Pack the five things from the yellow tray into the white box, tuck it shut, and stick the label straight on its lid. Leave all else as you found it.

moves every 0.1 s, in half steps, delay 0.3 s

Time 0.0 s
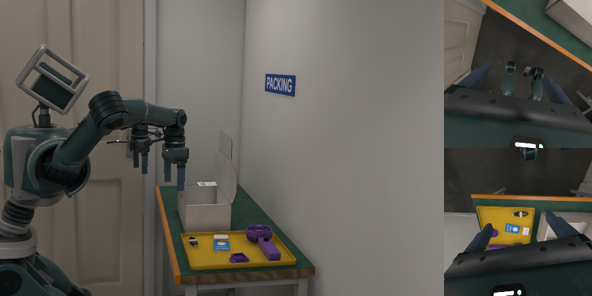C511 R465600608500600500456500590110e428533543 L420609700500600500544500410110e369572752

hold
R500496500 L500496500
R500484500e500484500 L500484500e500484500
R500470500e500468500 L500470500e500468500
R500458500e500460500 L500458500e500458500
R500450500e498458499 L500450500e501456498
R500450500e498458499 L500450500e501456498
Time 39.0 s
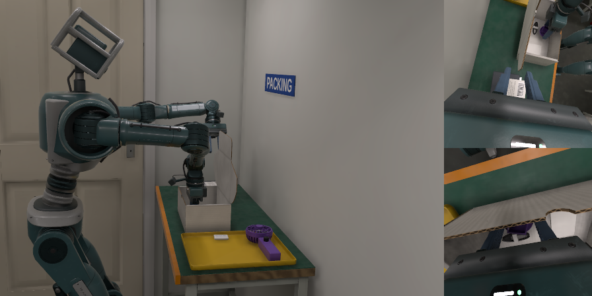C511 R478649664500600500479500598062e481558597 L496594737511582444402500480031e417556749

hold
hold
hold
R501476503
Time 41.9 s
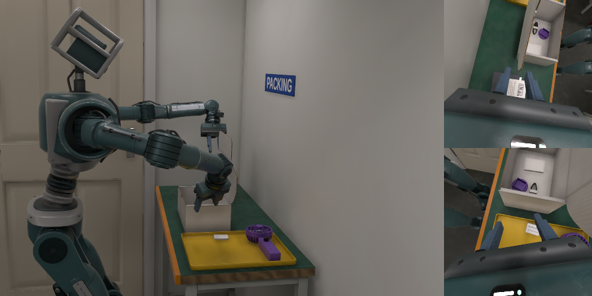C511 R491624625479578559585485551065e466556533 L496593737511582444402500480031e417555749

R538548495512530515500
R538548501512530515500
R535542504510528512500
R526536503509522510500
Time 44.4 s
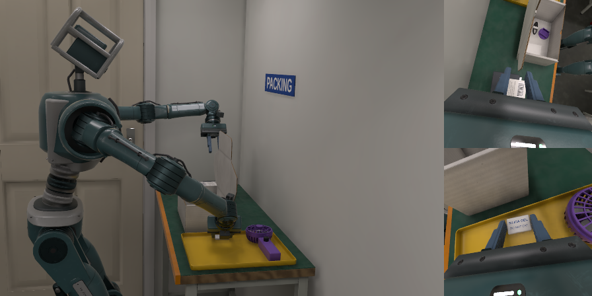C511 R504650630494564576600500507050e466574539 L496594737511582444402500480031e417555749

R500500500500500500496
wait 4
R502484484
R500464470
R489436483500498500500
R476414508500496500500e494446475
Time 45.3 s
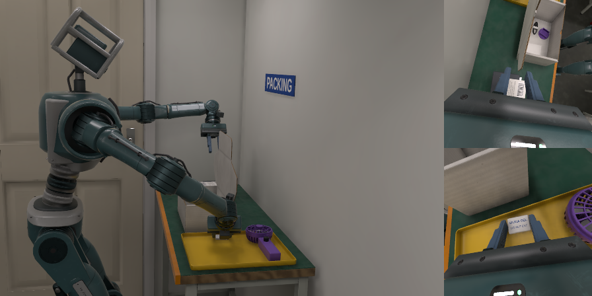C511 R504650630494564576600500507046e466574539 L496594737511582444402500480031e417555749

R464408530500494500500e501444485
R459416545
R457430561499496502500
R458442576499494502500
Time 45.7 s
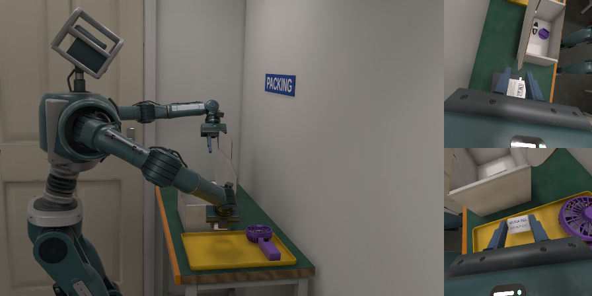C511 R502636627494564576600500508046e464566533 L496594737511582444402500480031e417556749

R464456589502494501500
R469470597502496501500
R474484601500496500500e549478583
R482494604500496500500e546480591
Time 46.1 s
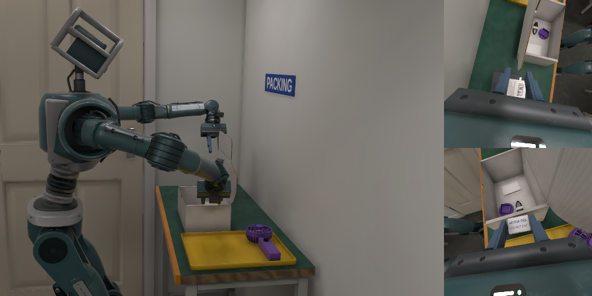C511 R494622638491565576599500511046e468557535 L496593737511582444402500480031e417555749

R486504605500496500500
R488510604500496500500
R491512603500496500500
R493516597500496500500
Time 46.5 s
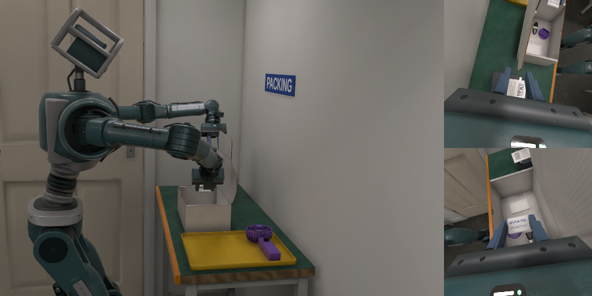C511 R487616663488564576599500516046e477553553 L496594737511582444402500480031e417555749

R493514578
R496508554501498498500
R497504526
hold
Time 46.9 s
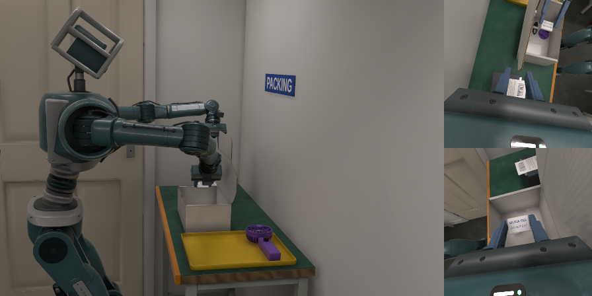C511 R484619685485564575598501519046e483555575 L496594737511582444402500480031e417555749

hold
hold
hold
hold
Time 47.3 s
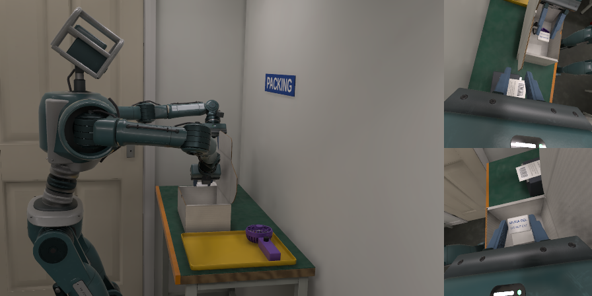C511 R483620693485564575598500520046e483556582 L496594737511582444402500480031e417555749

R502524501
R501552503
R500578506
R502594513
R501588515
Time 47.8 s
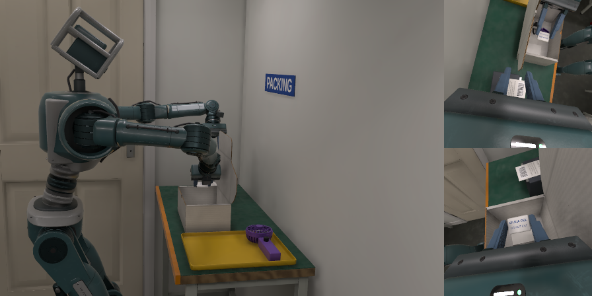C511 R484622693485564575598500520046e483558582 L496593737511582444402500480031e417555749

R500570513500502500500
R501550509
R500534506500500500513
R501518503
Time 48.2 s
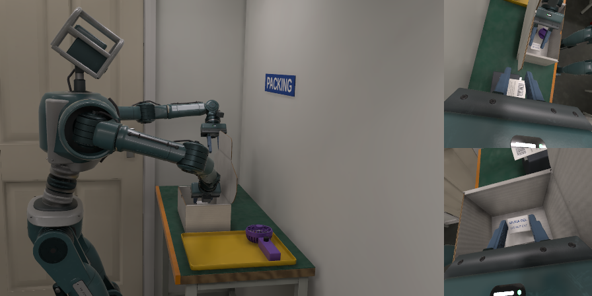C511 R483640695484564575598500521046e480573586 L496594737511582444402500480031e417555749

hold
hold
hold
hold
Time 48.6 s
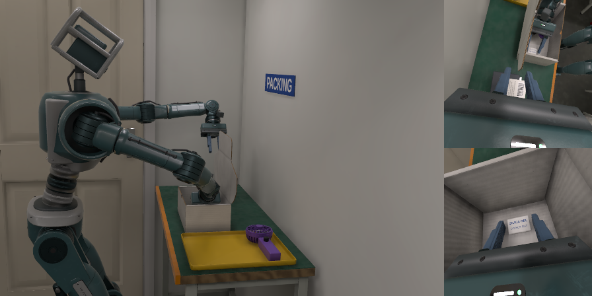C511 R483648696484564575598500520058e478580589 L496594737511582444402500480031e417555749

R499478497
R498452493
R501430479496500499500e524420481
R499422461490500499503e524396475
R500428436484500498500
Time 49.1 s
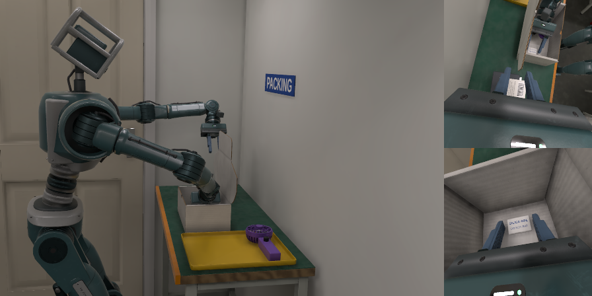C511 R483647696484564575598500520059e478578589 L496594737511582444402500480031e417555749

R501444415480500497500
R502458405480500497500
R504468400480500497500
R507474396478500496500
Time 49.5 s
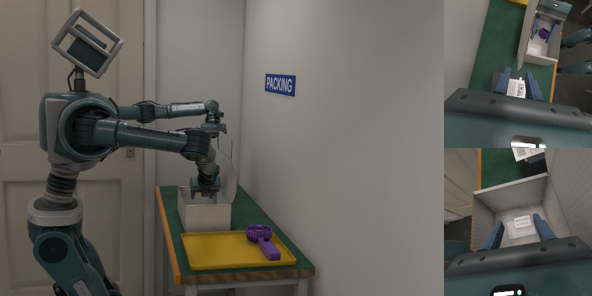C511 R484631688486569570598500520062e483558582 L496594737511582444402500480031e417555749

R510480395478500496500
R514484395478500496500
R519488394480500497500
R525492394480500497500e473494429
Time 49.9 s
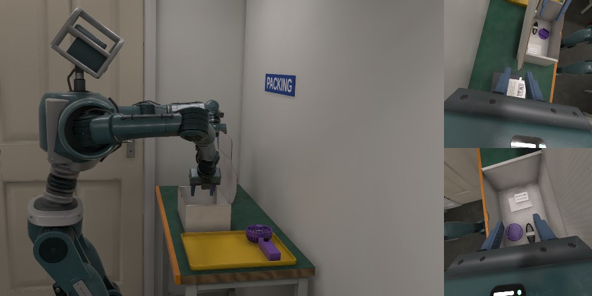C511 R485623666489580559598500519062e481542568 L496594737511582444402500480031e417555749

R531496396477500498500e473508433
R540498400478500496500e474512442
R550504403478500496500
R560510411478500496500
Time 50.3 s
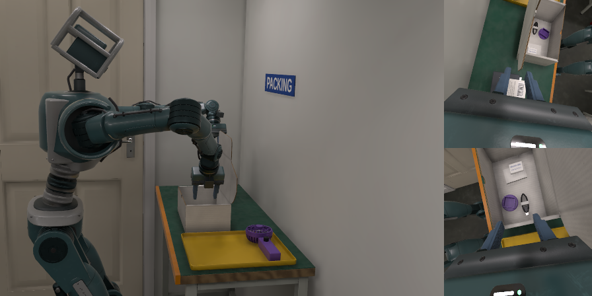C511 R489620643491588547598500518062e476537553 L496594737511582444402500480031e417555749

R569514421478500496500e496516488
R581520434480500497500e508522507
R590524450480502497500
R597528467478502496500
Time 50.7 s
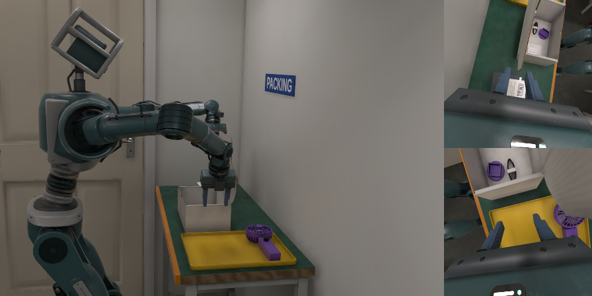C511 R500620622494595532598500518062e471539543 L496593737511582444402500480031e417555749

R597532479478500496500
R595538489480500495500
R591542496480500495500
R570538502484500496500
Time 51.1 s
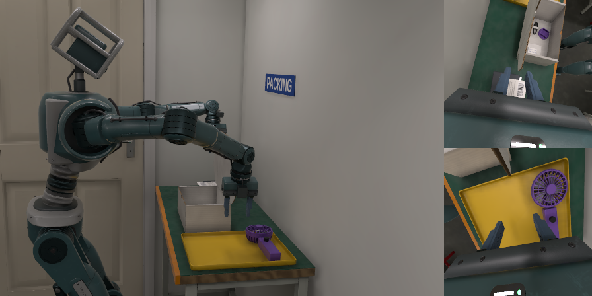C511 R519625610496599516598501517062e475543549 L496593737511582444402500480031e417555749

R547528504489500496500
R525516502
hold
hold
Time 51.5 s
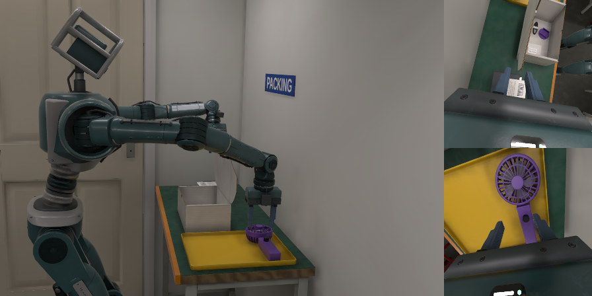C511 R538634609498600503598501517062e482550567 L496594737511582444402500480031e417555749

hold
R501520504500498500500
R502540505500496500500
R502548505
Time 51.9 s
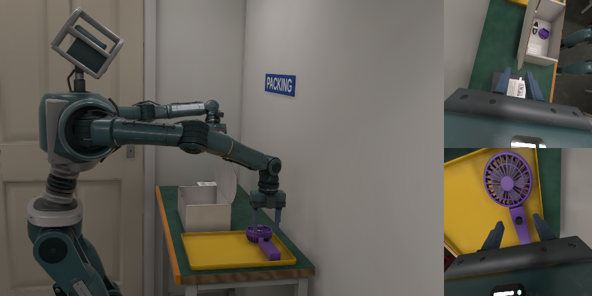C511 R541636609499600500598500517062e482553571 L496594737511582444402500480031e417555749

R501548503
R499544502
R500536500
R500520500
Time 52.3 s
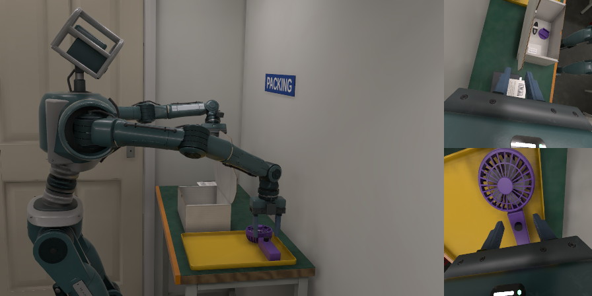C511 R541643610500600500598500519062e482557574 L496594737511582444402500480031e417556749

hold
hold
R500500500500498500460
R500500500500498500460
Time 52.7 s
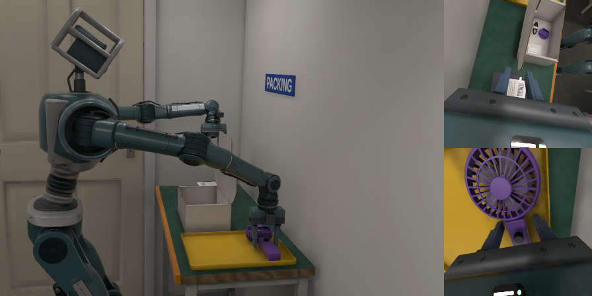C511 R541650610499600500598501519062e482563576 L496594737511582444402500480031e417556749

R500500500500500500460
R500500500500500500460
R501500498500500500460
hold
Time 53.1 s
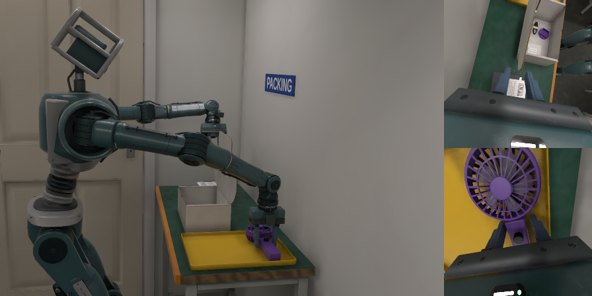C511 R541650610500600500598500520045e482563576 L496594737511582444402500480031e417556749

hold
R500500500
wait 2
R500476500
R495450496
R477432481e496434446
